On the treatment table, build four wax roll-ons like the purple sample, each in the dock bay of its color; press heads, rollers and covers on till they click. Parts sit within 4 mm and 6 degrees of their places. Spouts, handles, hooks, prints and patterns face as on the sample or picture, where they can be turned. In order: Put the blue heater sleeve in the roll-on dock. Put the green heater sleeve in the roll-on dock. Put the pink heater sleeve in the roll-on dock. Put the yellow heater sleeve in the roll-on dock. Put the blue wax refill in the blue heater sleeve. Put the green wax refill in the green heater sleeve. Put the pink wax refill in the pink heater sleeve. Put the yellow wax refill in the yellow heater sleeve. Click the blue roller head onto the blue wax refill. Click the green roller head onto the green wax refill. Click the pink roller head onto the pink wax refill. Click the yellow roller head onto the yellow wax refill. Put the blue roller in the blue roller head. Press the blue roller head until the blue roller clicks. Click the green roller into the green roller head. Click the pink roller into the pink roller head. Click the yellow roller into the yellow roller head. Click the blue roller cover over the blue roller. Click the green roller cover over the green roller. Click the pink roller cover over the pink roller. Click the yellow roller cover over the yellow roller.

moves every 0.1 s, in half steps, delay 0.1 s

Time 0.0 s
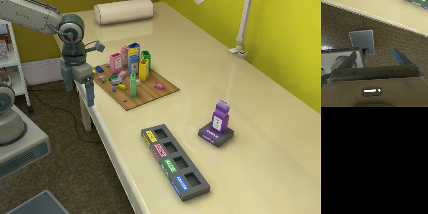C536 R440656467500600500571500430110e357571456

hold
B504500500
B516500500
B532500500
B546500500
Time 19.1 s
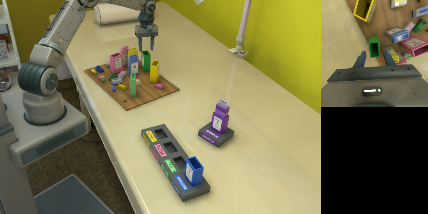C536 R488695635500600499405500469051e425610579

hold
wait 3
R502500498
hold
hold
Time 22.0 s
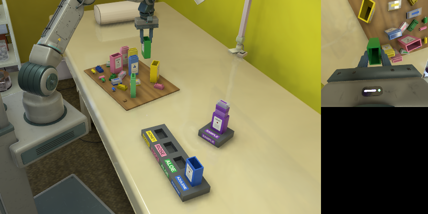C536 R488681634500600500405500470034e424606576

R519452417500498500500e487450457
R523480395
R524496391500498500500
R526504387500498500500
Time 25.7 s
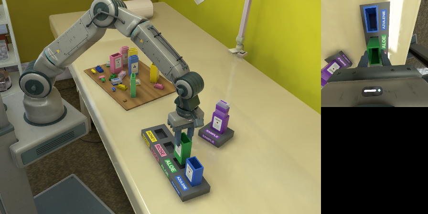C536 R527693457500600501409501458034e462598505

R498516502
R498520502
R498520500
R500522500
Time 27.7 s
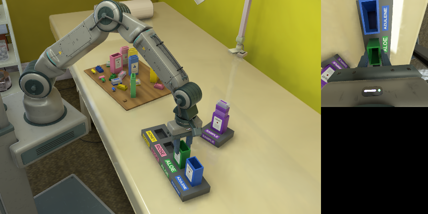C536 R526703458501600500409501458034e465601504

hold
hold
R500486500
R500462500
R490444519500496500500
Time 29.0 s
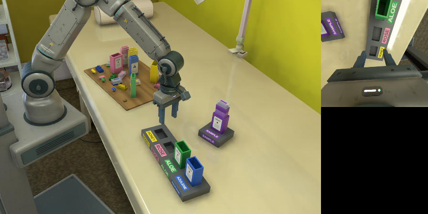C536 R512691489501600500426501432051e444584518

R451500608500464500500
R451500606500464500500
R451500606500464500500
R451500608500462502500
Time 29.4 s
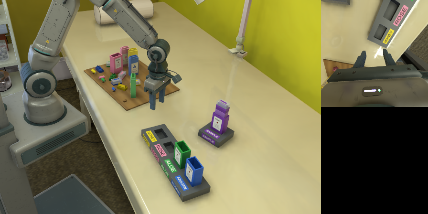C536 R503691508501600500444501417051e433578523

R451500608500464502500
R451500606500464500500
R451502606500464500500
R451500606500464500500
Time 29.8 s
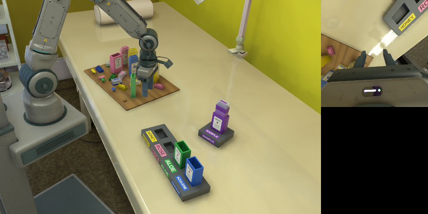C536 R492691533501600500470500404051e424576526

R451500608500464502500
R451500608502464502500
R451500608502464500500
R451502606500464500500
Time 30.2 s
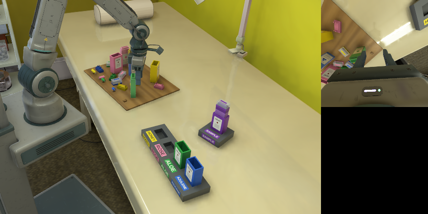C536 R482691555500600500496500400051e420575530

R451502606500464500500
R451502606500462500500
R451500606500462500500
R451500608500464500500
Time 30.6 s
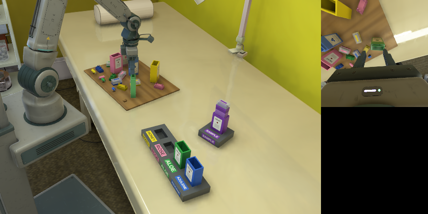C536 R473691575501600500519500402051e417576537

R451500608500464502500
R451500606502464502500
R451502606502464500500
R451502606500466500500
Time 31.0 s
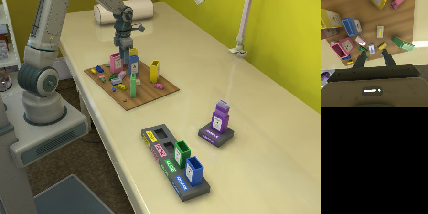C536 R462691599500600500547500412051e417580546

R451502606500470500500
R458508593500476500500
R469518568502484500500
R482518540502490500500
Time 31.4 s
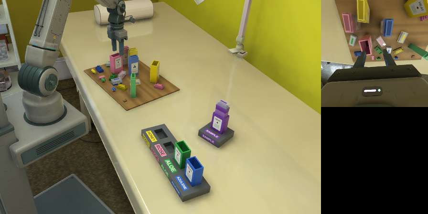C536 R452692621500600499565499424051e416585556

R494510517
hold
hold
hold
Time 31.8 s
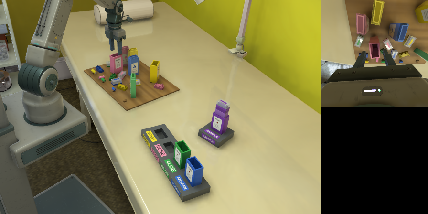C536 R450695626500600500568500427051e416588560

hold
hold
R500500498
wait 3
R500516498
R500534498
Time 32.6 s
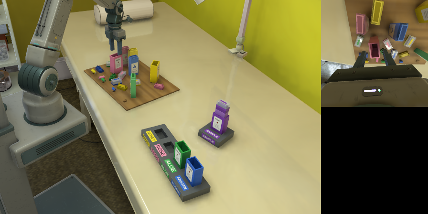C536 R450695626500600500568500427051e416588560

R500542498
R502538500
R500526500
R500516500
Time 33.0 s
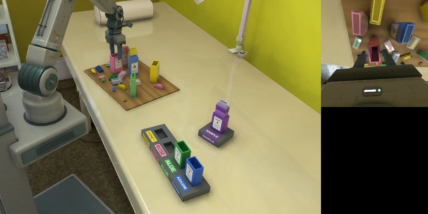C536 R450702625500600500568500427051e418590563

hold
hold
R500500500500500500480
hold
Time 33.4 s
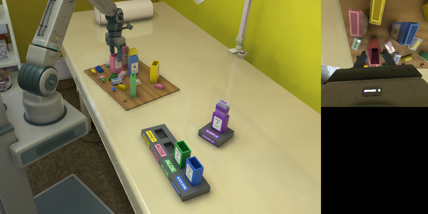C536 R450704625500600500568500427051e418591564

hold
hold
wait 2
R500474500
R500446500
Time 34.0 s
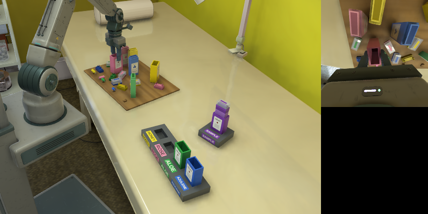C536 R450704625500600500568500427034e418591564

R502414498
R503396492500502500500
R511390475500506500500
R521398453500512500500
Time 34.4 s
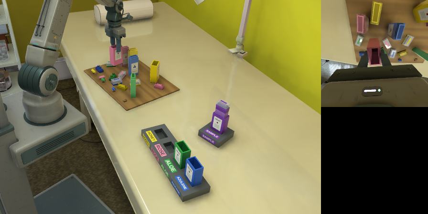C536 R450689625500600500568500427034e415586557

R533420430498520502500
R541440413498526502500
R544462403500532500500
R547476396500538500500
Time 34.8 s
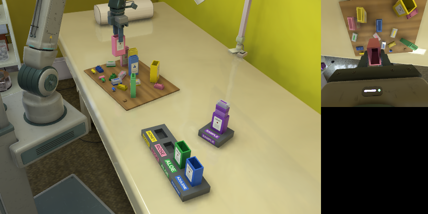C536 R456672612500600500558500419034e413578544

R547488396500540500500
R549496396498540500500
R547502396498540500500
R547506396498540500500
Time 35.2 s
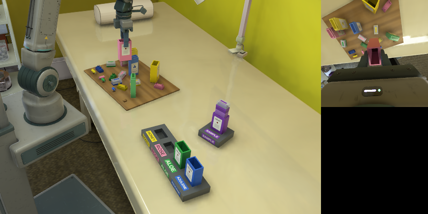C536 R466668591500600500534500406034e411573532

R547508396500540500500
R547508396500540500500
R547510396500540500500
R547512396498540500500
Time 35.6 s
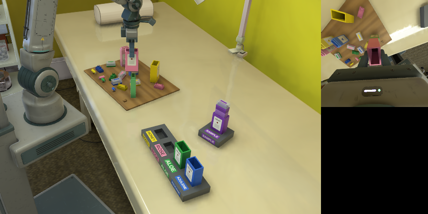C536 R475670569500600500505500400034e410572525

R549514396498540500500
R549514396500540498500
R547518396500540498500
R547520396498540500500
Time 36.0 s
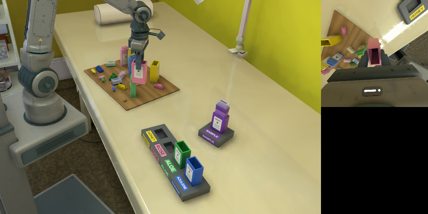C536 R485673548500600500476500403034e413571521

R547522398498540500500
R549522398500540500500
R547524396500540498500
R547524396500540498500e551518509
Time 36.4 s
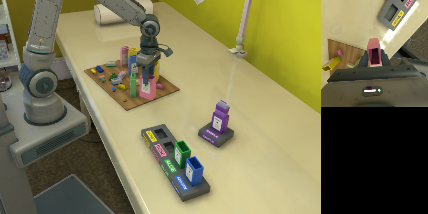C536 R495677526499600500450500414034e420573521

R547526396498540500500
R547526396498540500500
R549528396500540500500
R547528396500538498500
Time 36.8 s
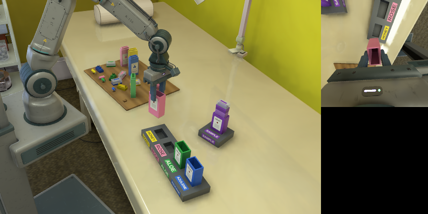C536 R505683505499600499427499432034e432578522

R547530398500534498500
R544530403498530498500
R534532424498522500500
R523532449500514500500
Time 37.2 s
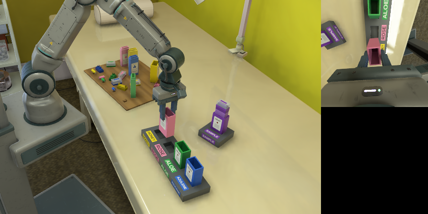C536 R514689484500600499412499452034e446585518

R512520477
hold
hold
hold
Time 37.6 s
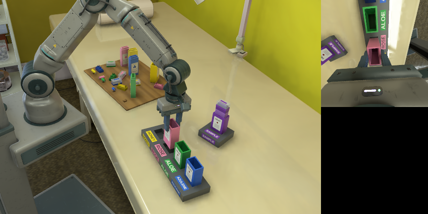C536 R517693477500600500409499458034e452589516

hold
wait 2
R498498502
hold
hold
